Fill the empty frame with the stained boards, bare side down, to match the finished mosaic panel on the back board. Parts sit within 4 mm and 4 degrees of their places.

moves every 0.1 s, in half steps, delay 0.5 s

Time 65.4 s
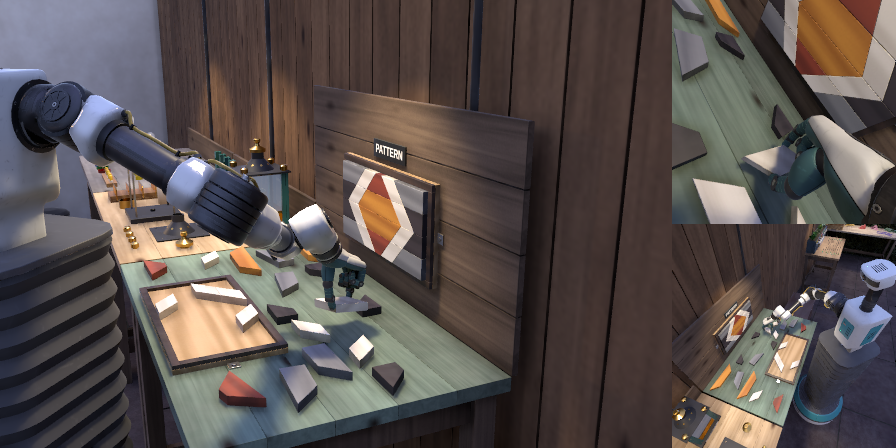C516 R494638593502600502558497582028t515517624i515576625m507545562r490542556l478542551e454565499

R431498510498494501500
R451498508500496500500
R475500506
hold
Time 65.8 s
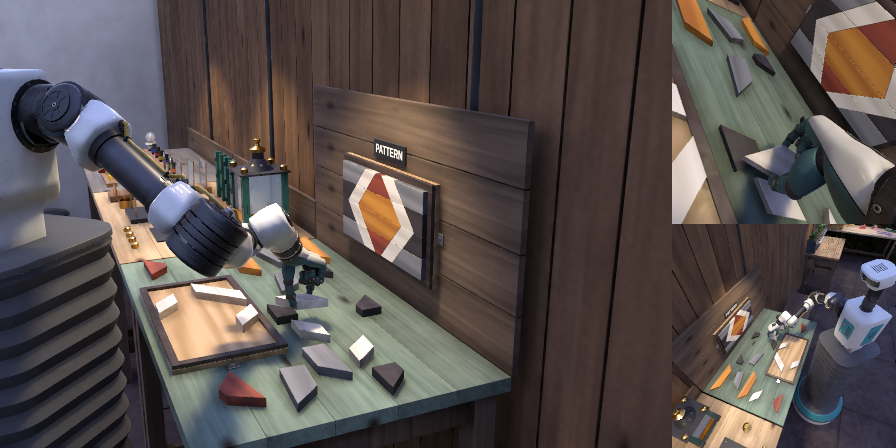C516 R473638597502600503552497585028t515517624i515576625m507545562r490542556l478542551e442580496

hold
R498498501
hold
B500503497
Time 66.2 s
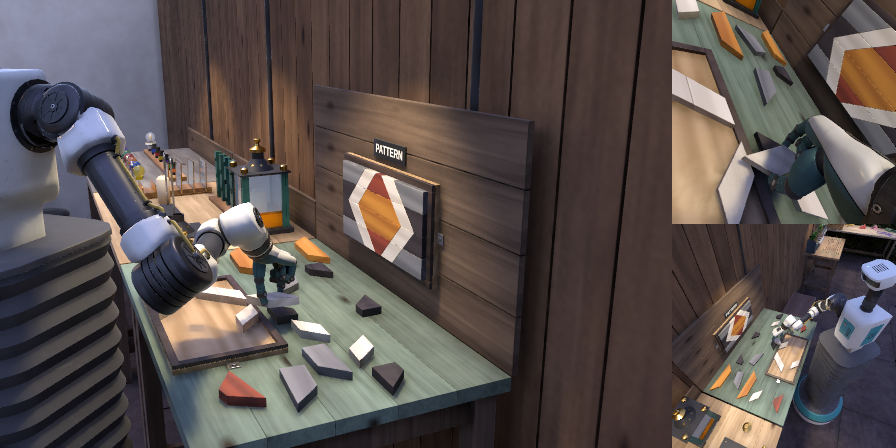C516 R460638598502600503549497587028t515517624i515576625m507545562r490542556l478542551e432590497

B502510488
B504520475
B506532462
B508542451
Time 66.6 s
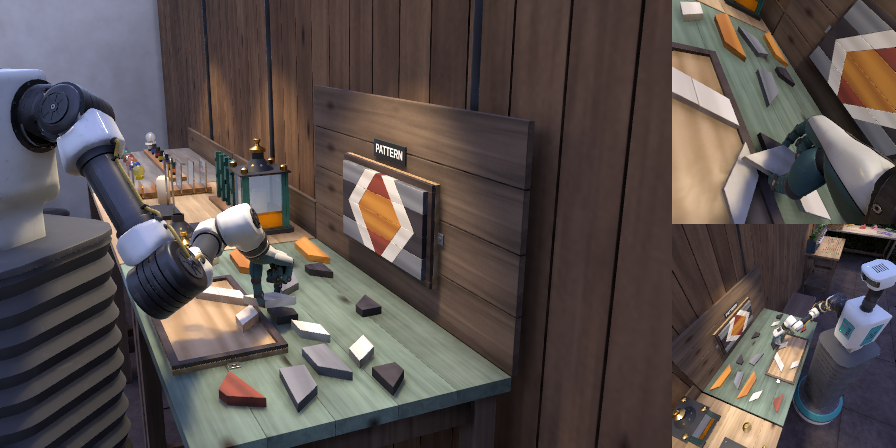C516 R460638599502600503549497587028t515517624i515576625m507545562r490542556l478542551e432590497

B511550441
B513556433
Rt501522495r500501500 B514562426
B515564423
